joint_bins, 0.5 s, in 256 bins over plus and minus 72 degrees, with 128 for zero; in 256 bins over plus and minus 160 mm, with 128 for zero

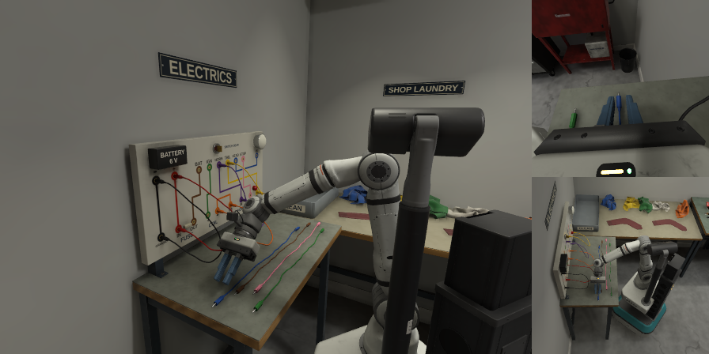R joints -50 6 114 59 62 -109, 225 458 58, -47 62 -63, 79 61 1, 20. Torso joints 231. Base. Camera -420 597 492, 90 -37 -23, -38 -93 0

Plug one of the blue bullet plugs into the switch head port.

125 131 131 132 124 123 46 128 128 128 128
